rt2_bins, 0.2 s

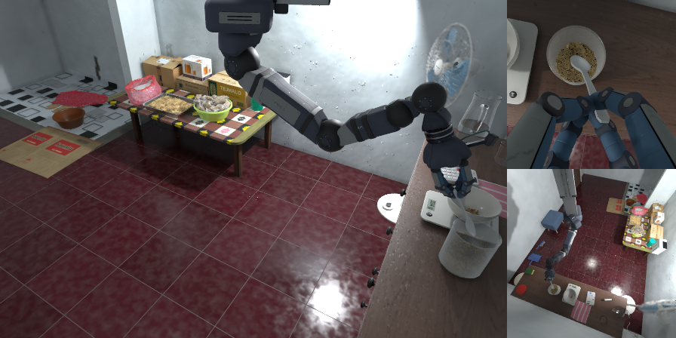R 550 -342 644, 44 -27 -85, -82 -50 -27, 0, tips 0 -3 143, 7 0 145, -4 6 145, -9 -1 145. Base. Camera 62 -1000 1172, -2 81 -59, 100 3 2

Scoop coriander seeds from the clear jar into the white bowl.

0 136 123 112 139 146 129 255 128 128 128 128 128 129 128 128 128 128 128 128 128 128 128
